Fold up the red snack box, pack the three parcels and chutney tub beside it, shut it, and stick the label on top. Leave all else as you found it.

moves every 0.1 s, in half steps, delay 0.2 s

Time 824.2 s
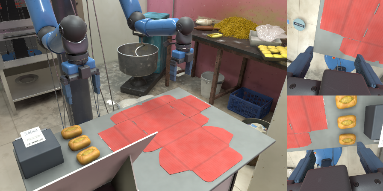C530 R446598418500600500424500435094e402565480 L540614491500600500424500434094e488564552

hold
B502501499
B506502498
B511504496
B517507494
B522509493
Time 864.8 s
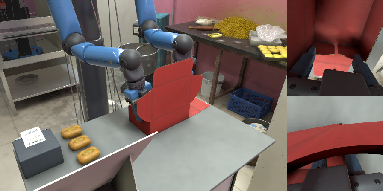C530 R498627428518598492421510439040e426572483 L535622459500600500440500580083e504570532

R501510487488502500490
R501516478475502500490
R505516475471500491482
R507512474471500482477
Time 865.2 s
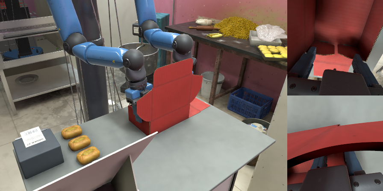C530 R498628427516598487420505440040e426572484 L535622459500600500440500580083e504570532

R508510477472500480500
R509510480473500478490
R509514480471500477500
R509516484472502480493
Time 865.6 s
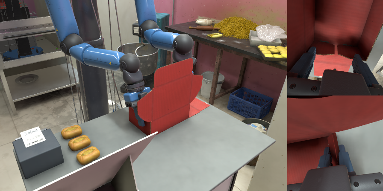C530 R499631423526591467421500439019e420575489 L535622459500600500440500580083e504570532

R506512489483502489487
hold
hold
hold
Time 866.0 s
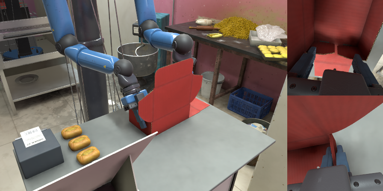C530 R500632420538579452421501439010e414576494 L535622459501600500440500580083e504570532

hold
hold
R502514496500502500500
hold
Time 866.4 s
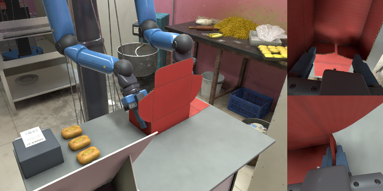C530 R500632420538579452421500439010e414576494 L535622459501600500440500580083e504570532

R502514496500502500505
R502520496
R502532496
R502542496
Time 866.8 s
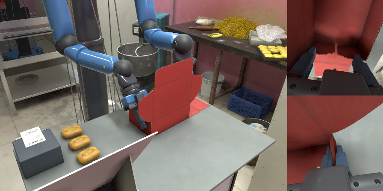C530 R500632420538579452421500438010e414576494 L535622459500600500440500580083e504570532

R502544496502504501505
R503538499
hold
R502532496
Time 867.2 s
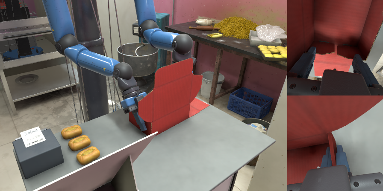C530 R500634420539578451421501438011e414576494 L534622459501600500440500580084e504570532

R502532496499502502510
R502532496497502501505
hold
R503528495496504498500
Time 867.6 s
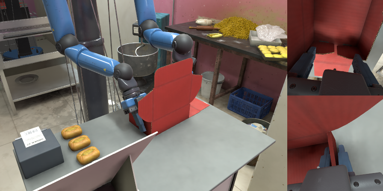C530 R500635420538580453421501438021e415576493 L534622459500600500440500580084e504570532

hold
R503528495
hold
R503524495
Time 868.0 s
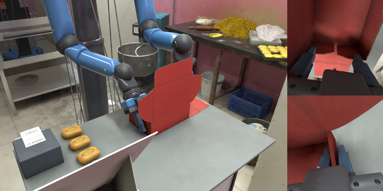C530 R500635420538580453421501438019e415576493 L534622459500600500440500580084e504570532

R503518495
R503516495
hold
hold
L506488522501498503482
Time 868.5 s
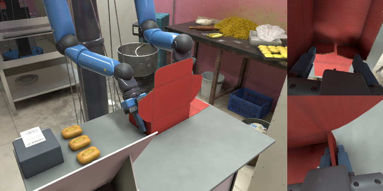C530 R500635420538580453421501438016e415576493 L534622459500600500440500580084e504570532

L514470544501494503468
L525472546502476501500
L533488539502456501460
L536500529502448501500
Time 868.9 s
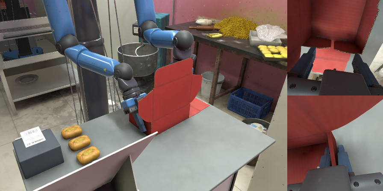C530 R500635420538580453421501438016e414576494 L535619465500600500438499579084e503571536

L536504522503446499476
L535506519503444499500
L533506518502444501492
L532506520500446500500
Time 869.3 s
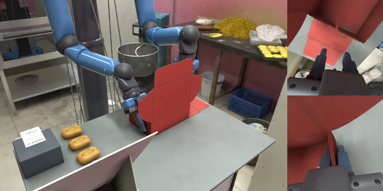C530 R500635420538580453421501438016e415576494 L541617471499600501417499556038e504572540

L534506521501446498492
L534508521503444499500
L533508518503444499481
L533506518501446498500
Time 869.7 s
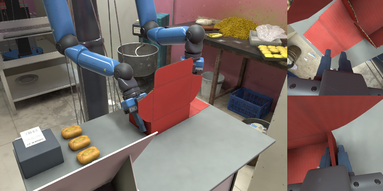C530 R500635420538580453421501438016e415576494 L549618477499600501401499511019e506573542

L535506519500446500500
L535508519500444500500
L535514519501448498500
L538540514503462499500
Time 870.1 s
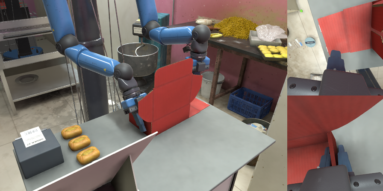C530 R500635420538580453421501439016e415576494 L556619482499600501405499469000e508573543

L540568511502478501500
L536570506500490500500
L525556500
L514530499
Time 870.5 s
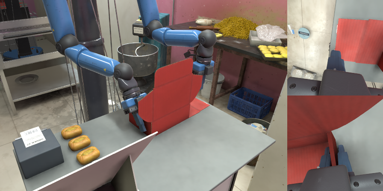C530 R500635420538580453421501439016e415576493 L563627486499600502418500443000e511572543

L505512498
hold
hold
hold
